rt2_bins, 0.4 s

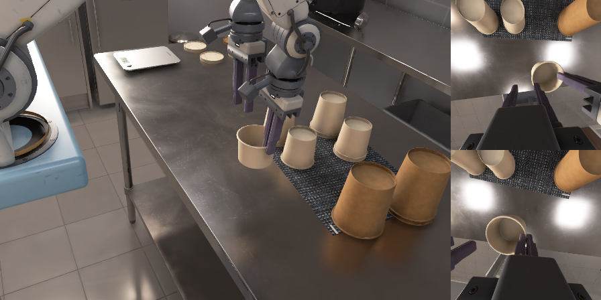R 731 -167 175, 0 10 -100, 0 -100 -10, 2. L 728 -60 223, 0 -9 -100, 0 -100 9, 34. Camera 311 -696 638, 42 70 -58, 88 -48 6

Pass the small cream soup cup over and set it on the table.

0 128 127 128 128 127 128 255 128 127 127 128 128 128 147
